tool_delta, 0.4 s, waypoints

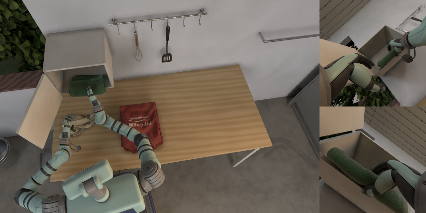R -444 1201 745, -39 9 92, -2 -100 9, 42, tips 13 13 105, 18 68 106, 4 68 105. L -544 1261 551, 2 41 91, -1 91 -41, 60, tips 13 -3 105, 18 -76 105, 4 -76 105. Base. Camera 2335, 0 89 46, 100 0 0

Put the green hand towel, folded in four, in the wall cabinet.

R500500500499500500496t499501499i500497500m500496499 L500500500500500500501t500500500i500500500m500501500 B500500500
